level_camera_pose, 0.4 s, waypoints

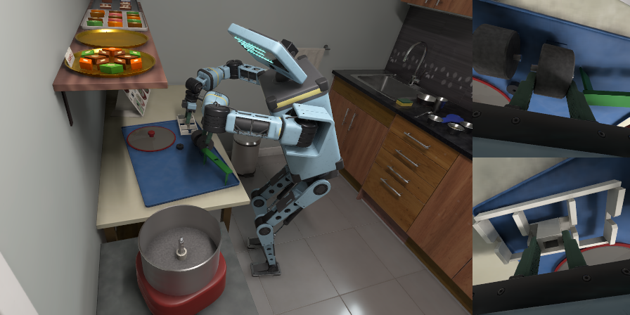R -204 801 1466, -17 98 -5, 28 0 -96, 33. L -79 775 1237, -23 97 -11, 44 0 -90, 46. Base. Camera 870, 6 58 81, 99 -10 0
R449700617483598495528500404033 L480694559477597489544500410046 B500500500

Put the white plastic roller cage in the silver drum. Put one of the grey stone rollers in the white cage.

R448681614483598495527500404025 L480674557477597489543500410033
